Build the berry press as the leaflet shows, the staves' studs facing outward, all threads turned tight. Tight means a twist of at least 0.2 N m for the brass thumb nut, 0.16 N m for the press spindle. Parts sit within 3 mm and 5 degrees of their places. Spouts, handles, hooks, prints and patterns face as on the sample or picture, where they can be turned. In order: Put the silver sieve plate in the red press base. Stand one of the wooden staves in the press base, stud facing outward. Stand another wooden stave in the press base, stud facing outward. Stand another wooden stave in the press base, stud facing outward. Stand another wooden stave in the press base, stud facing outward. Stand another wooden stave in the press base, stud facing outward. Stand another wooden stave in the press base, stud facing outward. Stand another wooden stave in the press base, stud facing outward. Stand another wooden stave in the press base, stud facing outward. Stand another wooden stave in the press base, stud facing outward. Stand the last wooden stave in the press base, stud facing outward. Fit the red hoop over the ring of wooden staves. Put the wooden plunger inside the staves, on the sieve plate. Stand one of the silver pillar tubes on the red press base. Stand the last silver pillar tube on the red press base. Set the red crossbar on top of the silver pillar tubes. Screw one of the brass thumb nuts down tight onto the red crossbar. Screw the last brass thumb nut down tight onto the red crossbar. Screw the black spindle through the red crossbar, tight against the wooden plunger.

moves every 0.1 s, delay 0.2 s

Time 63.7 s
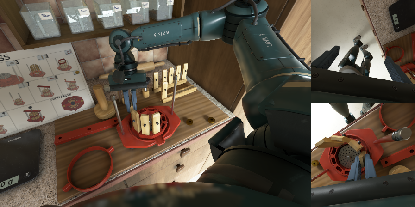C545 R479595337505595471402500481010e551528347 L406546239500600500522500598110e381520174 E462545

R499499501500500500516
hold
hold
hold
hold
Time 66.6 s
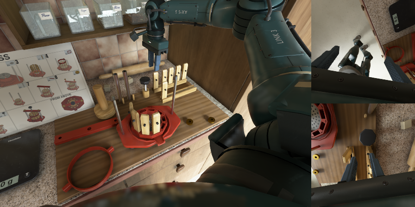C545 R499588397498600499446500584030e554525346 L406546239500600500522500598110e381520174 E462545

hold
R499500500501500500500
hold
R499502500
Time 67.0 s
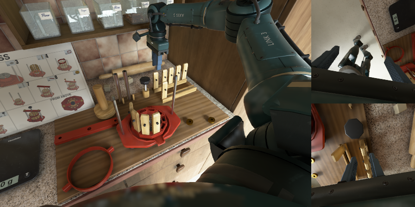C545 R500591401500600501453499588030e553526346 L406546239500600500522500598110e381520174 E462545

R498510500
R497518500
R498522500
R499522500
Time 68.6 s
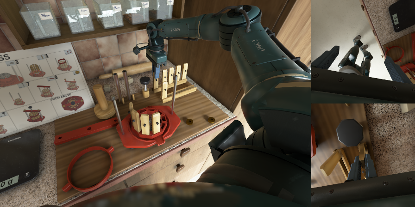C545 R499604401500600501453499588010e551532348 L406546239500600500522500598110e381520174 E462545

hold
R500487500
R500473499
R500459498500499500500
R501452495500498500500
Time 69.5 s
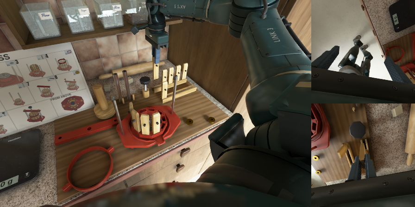C545 R500578398500600501450499587010e555521345 L406546239500600500522500598110e381520174 E462545

R505482454500488500500e531493490
R505493448500487500500e532500490
R505503446499486500500e530504490
R505509447499486500500e526506491
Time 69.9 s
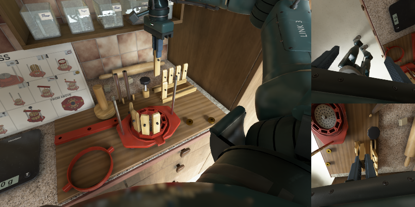C545 R501569380500600502437498577010e567517341 L406546239500600500522500598110e381520174 E462545

R505514448500486499500
R505516448500486499500
R504517447499486500500
R504516448499486500500
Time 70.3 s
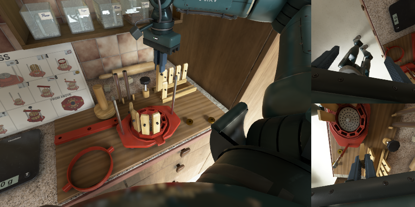C545 R504573358500600502422499563010e577520337 L406546239500600500522500598110e381520174 E462545

R505517450499487500500
R505518455499488500500
R503519467500491500500
R501518481500495500500e500501500
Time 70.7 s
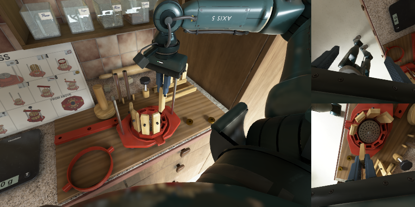C545 R506580338500600502412499547010e582524335 L406546239500600500522500598110e381520174 E462545

R500512492499498500500
hold
hold
hold
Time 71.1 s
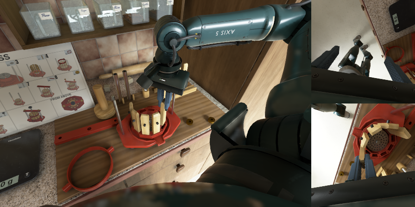C545 R506585333500600501410499543010e582525335 L406546239500600500522500598110e381520174 E462545

R500506501
R500512501
R500513501
R500511501
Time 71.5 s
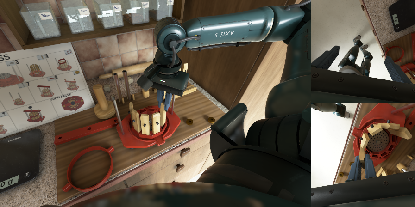C545 R506587333500600501410499543010e582526336 L406546239500600500522500598110e381520174 E462545

R500510500
R500510500
R500510500
R500510500
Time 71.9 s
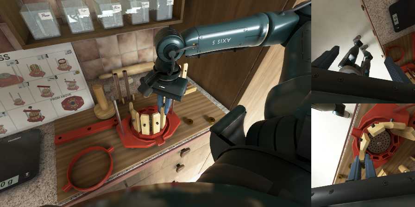C545 R506592333500600502410499543010e581527336 L406546239500600500522500598110e381520174 E462545

hold
R500503499
hold
hold
R500503500499500500516
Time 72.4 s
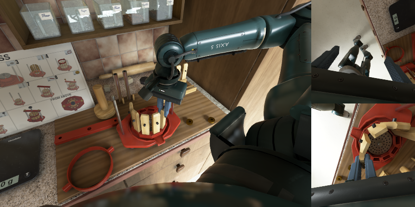C545 R506594333500600502410499543010e581527336 L406546239500600500522500598110e381520174 E462545

hold
hold
hold
hold
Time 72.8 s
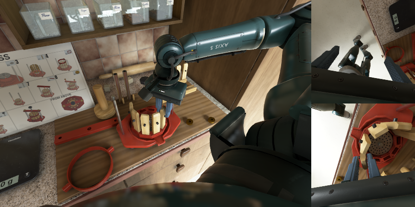C545 R506595333500600501410500543026e581528336 L406546239500600500522500598110e381520174 E462545

hold
hold
hold
hold
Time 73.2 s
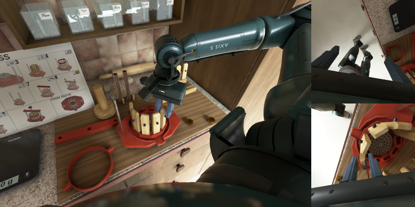C545 R506595333500600501410500543026e581528336 L406546239500600500522500598110e381520174 E462545

hold
R500487500
R499474502500501500504
R497469513501503500500
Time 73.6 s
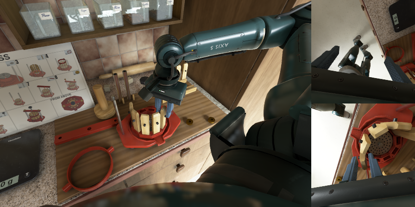C545 R506593333500600501410500543026e582527336 L406546239500600500522500598110e381520174 E462545

R496474527501506499500
R495485542502509499500e491491503
R496496552502511499500e487493505
R498502556502512498500e487494506
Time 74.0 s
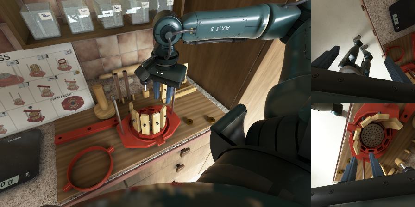C545 R505582344501600502413499550030e580524336 L406546239500600500522500598110e381520174 E462545

R500504557502513498500
R503505557503513498500
R506505557503513498500
R510505556503513498500
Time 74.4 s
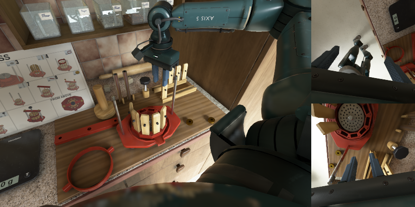C545 R505584367504600505424500565030e574523339 L406546239500600500522500598110e381520174 E462545

R514506555503513498500
R518506555502513498500
R520506554502512498500
R522506551502512498500
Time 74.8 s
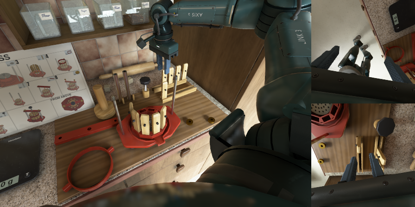C545 R510586390508599506437500578030e567523342 L406546239500600500522500598110e381520174 E462545

R522507547503511498500e477502507
R518510536502509498500e480504505
R512512523502506498500
R506509511
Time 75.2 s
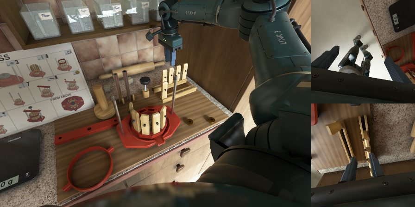C545 R518588409512599507450500587030e558525345 L406546239500600500522500598110e381520174 E462545

hold
hold
R500500499500500500500
R500501500
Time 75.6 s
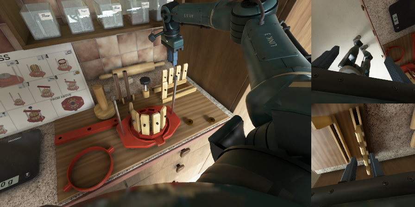C545 R520591412513599508452499588030e556527346 L406546239500600500522500598110e381520174 E462545

hold
R499506500
R498514500500499500500
R498521500
R499522501
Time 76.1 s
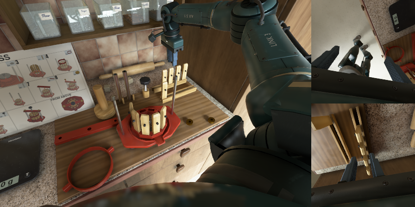C545 R519592412513599507452499588030e556528346 L406546239500600500522500598110e381520174 E462545

R500521500
R500518500
R500513500
R500506500
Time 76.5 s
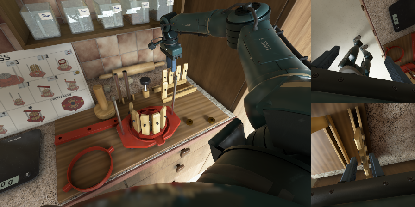C545 R519602412512599507451500587030e555532347 L406546239500600500522500598110e381520174 E462545

R500502500
hold
R500500500500500500470
hold
hold
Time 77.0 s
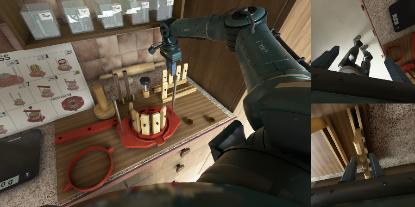C545 R519604412512599507451500587030e554532347 L406546239500600500522500598110e381520174 E462545

hold
hold
hold
hold
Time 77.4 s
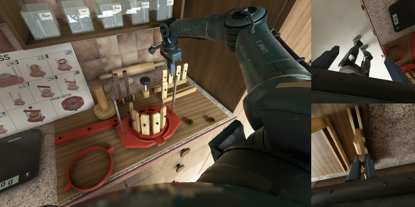C545 R519604412512599507451500587010e554532347 L406546239500600500522500598110e381520174 E462545

hold
R500487500
R500473500
R500460499
R500454499
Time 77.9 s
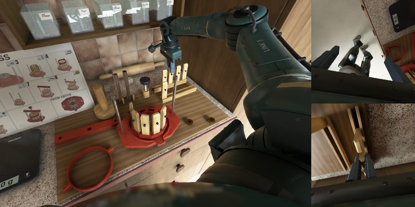C545 R519599412512599507451500587010e555530347 L406546239500600500522500598110e381520174 E462545

R500449500
R499448499500499500500
R496454492500495500500
R491463483500491500500
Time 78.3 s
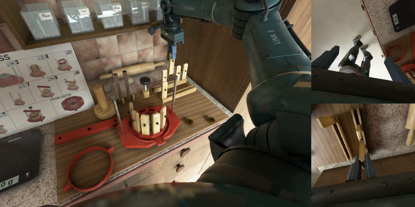C545 R519578412512599508451499587010e556523345 L406546239500600500522500598110e381520174 E462545

R485479469500484500500e517485492
R480493457500477500500
R479500450499473500500
R481500448499472500500
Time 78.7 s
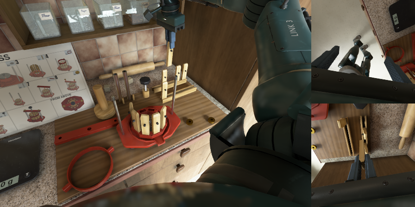C545 R513568400511599511433499574010e563517342 L406546239500600500522500598110e381520174 E462545

R485501448500472500500
R488502447500472500500
R492507447500473500500
R496513448499474499500
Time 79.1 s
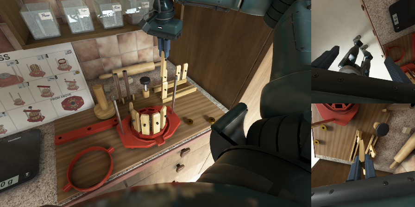C545 R507568378506599515409499542010e572518338 L406546239500600500522500598110e381520174 E462545

R499519449499475499500
R501523451500476500500e518510493
R504525452500476500500
R505523456499478500500
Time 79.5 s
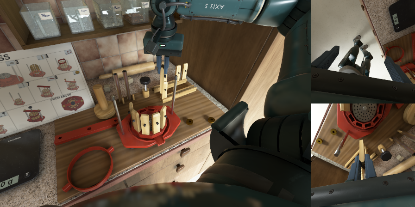C545 R506575357501599516400500506010e580522336 L406546239500600500522500598110e381520174 E462545

R504522468499484500500
R502519481500491500500
R501512491
hold
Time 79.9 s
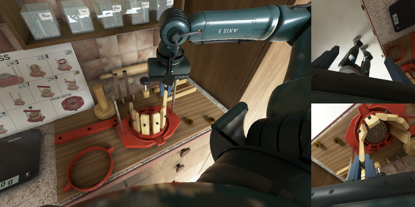C545 R508584343498599516402500482010e585527334 L406546239500600500522500598110e381520174 E462545

R500500500499500500500
hold
hold
R500506500
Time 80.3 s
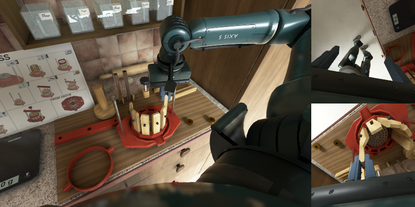C545 R508585342497599515402500482010e585527334 L406546239500600500522500598110e381520174 E462545

R500512500
R500513500
R500511500
R499510500
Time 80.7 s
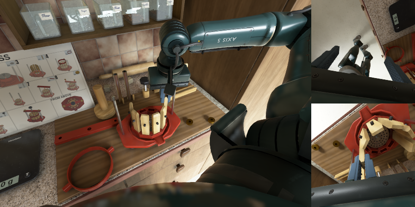C545 R508589342498599515402500482010e585528334 L406546239500600500522500598110e381520174 E462545

R500510500
R500510500
R500510500
R500506500
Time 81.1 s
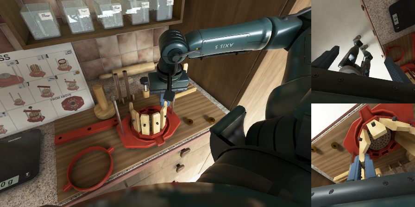C545 R508593342497599515402500482010e584529335 L406546239500600500522500598110e381520174 E462545

hold
R500502500
hold
R500502500500500500516
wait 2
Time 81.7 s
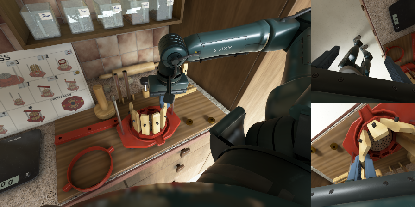C545 R508594342497599515402500482010e584529335 L406546239500600500522500598110e381520174 E462545

hold
hold
hold
R500500500
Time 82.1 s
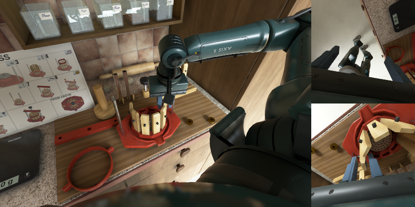C545 R508595342497599515402500482026e584529335 L406546239500600500522500598110e381520174 E462545

hold
hold
R500492500
R500480500500500500504
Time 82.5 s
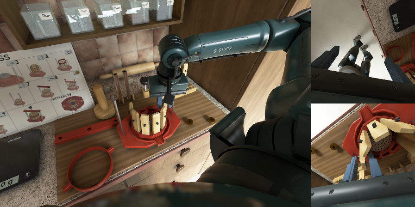C545 R508595342497599515402500482026e584529335 L406546239500600500522500598110e381520174 E462545

R497471504498504500500e498488499
R494470510496509500500
R489479520493517500500
R487491528491525500500
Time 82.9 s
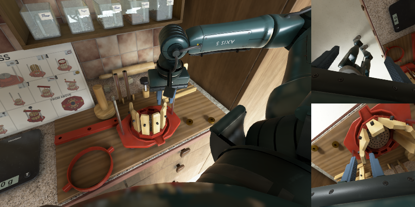C545 R507586344498599514401500486030e583525335 L406546239500600500522500598110e381520174 E462545

R488500533489529501500
R491503533489530502500
R496503533490530504500
R500503532490530505500e497502502
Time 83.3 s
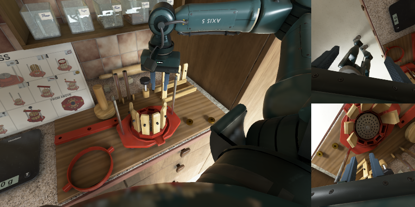C545 R502583355500600500402500522030e576523339 L406546239500600500522500598110e381520174 E462545

R505505532491531506500e502504500
R508507533491531507500e504508500
R512509532492529508500e509511498
R515509531493528508500e511509496
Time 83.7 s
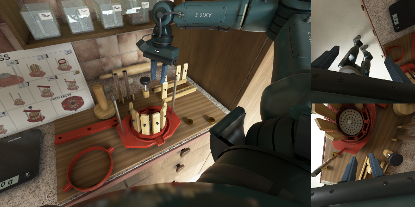C545 R502584369489599488422499562030e575525339 L406546239500600500522500598110e381520174 E462545

R515511524495522506500e511510496
R510513516497515504500e507509498
R505511508499507502500e503504499
hold
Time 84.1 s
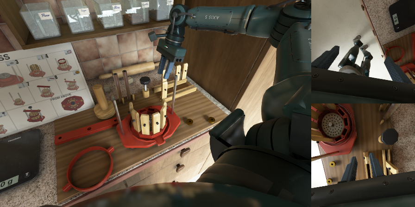C545 R508589380475596485449499586030e579529338 L406546239500600500522500598110e381520174 E462545

hold
hold
R500500500500500500500
hold
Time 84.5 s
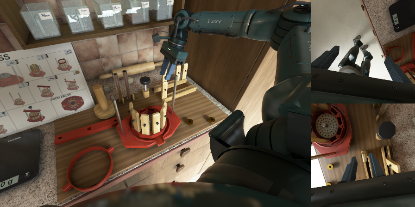C545 R509591381473595486452499588030e579529338 L406546239500600500522500598110e381520174 E462545

R500503500
R501512500
R501520501
R501523502
R501521501
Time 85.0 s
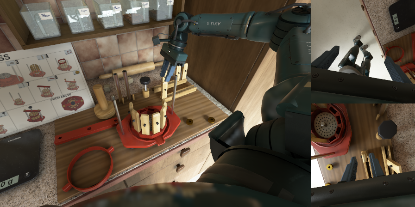C545 R509595381473595486452499588030e579530338 L406546239500600500522500598110e381520174 E462545

R500519500
R500515500
R500509500
hold
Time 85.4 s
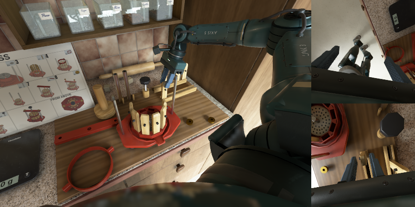C545 R509603382473595486452500588030e578533339 L406546239500600500522500598110e381520174 E462545

hold
R500499500500500500470
hold
hold
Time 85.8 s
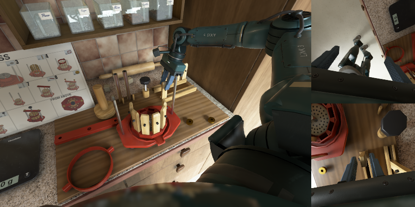C545 R509604382473595486452499588024e578533339 L406546239500600500522500598110e381520174 E462545

hold
hold
hold
hold
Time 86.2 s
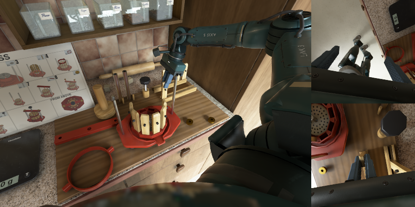C545 R509604382473595486452499588010e578533339 L406546239500600500522500598110e381520174 E462545

hold
R500488500500499500500
R500476498500496500500
R498467492501488500500
R497466485501479500500
R497472481500472500500
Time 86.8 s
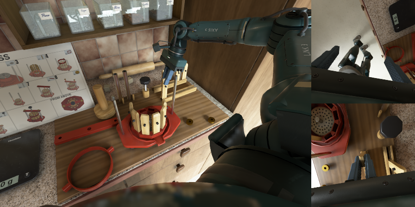C545 R509595380474595484446499584010e579531338 L406546239500600500522500598110e381520174 E462545

R497481480500468500500
R496486479500467499500e491491503
R496486479500467499500e490490503
R497486479500467500500e490491503
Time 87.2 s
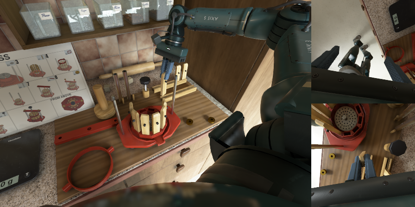C545 R508586372483595475415499553010e576528339 L406546239500600500522500598110e381520174 E462545

R498488480500468500500
R497491481500468500500
R497495481500467499500
R497498481500467499500
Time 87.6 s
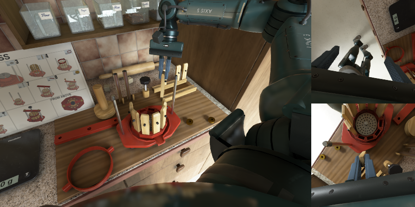C545 R506581364497595470400500508010e573525340 L406545239500600500522500598110e381520174 E462545

R497499481501468500500
R497499481500468500500
R497499482500468500500
R497500483500468500500e491494502
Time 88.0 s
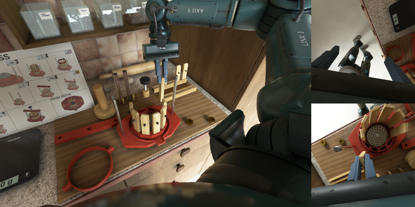C545 R505580356512595473408500461010e569524342 L406545239500600500522500598110e381520174 E462545

R497502485500471500500
R498509490500482500500
R499516496500492500500
R500513499
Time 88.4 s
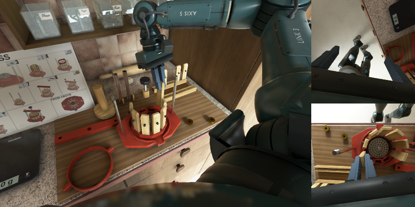C545 R504582350522595479430500429010e566523343 L406546239500600500522500598110e381520174 E462545

hold
hold
hold
R500506500
